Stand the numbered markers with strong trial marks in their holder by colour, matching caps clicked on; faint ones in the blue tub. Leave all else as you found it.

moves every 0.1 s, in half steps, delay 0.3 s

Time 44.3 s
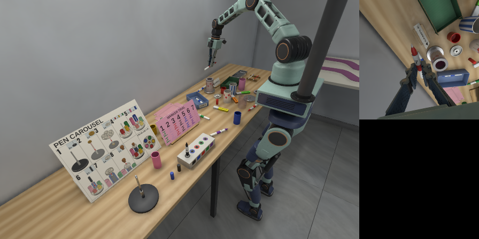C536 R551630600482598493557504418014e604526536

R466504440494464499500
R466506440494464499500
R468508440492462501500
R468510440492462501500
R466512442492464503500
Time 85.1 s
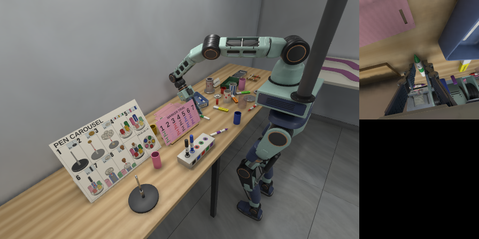C536 R519674498547578458567500574023e537564482

hold
hold
hold
R500486500
R500466500
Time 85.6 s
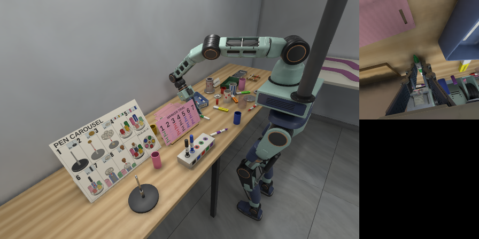C536 R519674498547578458567500574014e537565482

R510440497e499448476
R523418491e504420467
R534406485
R542408482
R546410480
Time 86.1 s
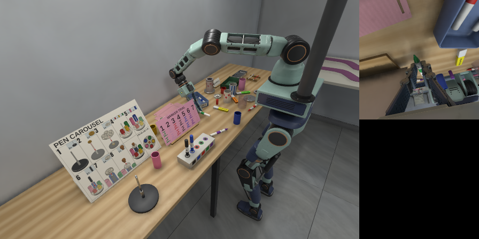C536 R520665498546578458567500574014e537558480

R550412479
R553414475e532418464
R557418470e535422461
R560428464e541424460
R563438456e545428462
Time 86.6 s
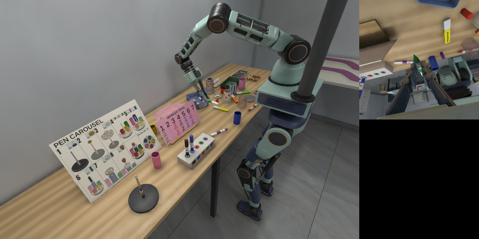C536 R532640493546578458567500574014e542532471

R545480456e526462470
R510534466e490512485
R478572485e464550501
R460582499e457566514
R464570505e466560515
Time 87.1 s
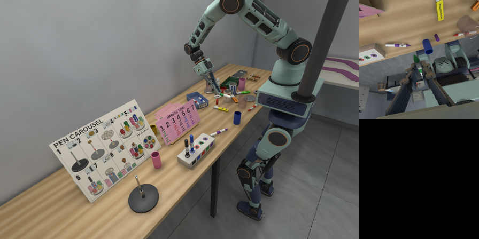C536 R546628482546578458567500574014e553513461

R474546505
R484526504
hold
hold
hold
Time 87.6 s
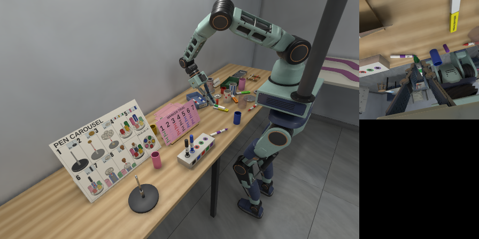C536 R538645482548577458567500575014e544527463

hold
B496498500
B486492499
B472485498
B460479497
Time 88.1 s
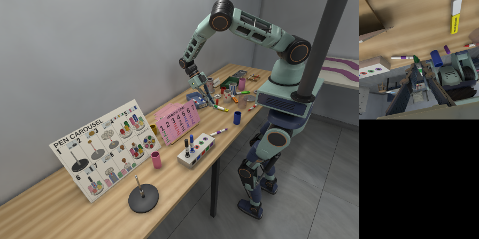C536 R538645482547578458567500574014e543528463

B453476497
B450474497
B452475497
B460478498
B471484499
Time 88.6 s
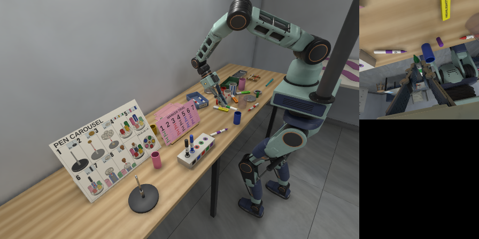C536 R558645478547577457567500574014e561528460

B484492499
hold
hold
hold
hold
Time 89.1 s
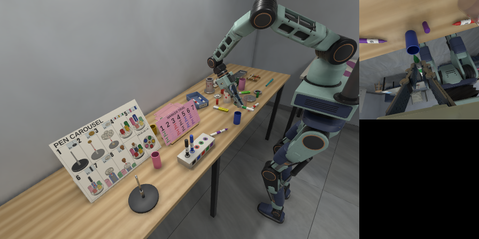C536 R577645474546578457568500573014e582528455

hold
hold
R488490490507502503500
R476480477517504506500
R462468463527508508500
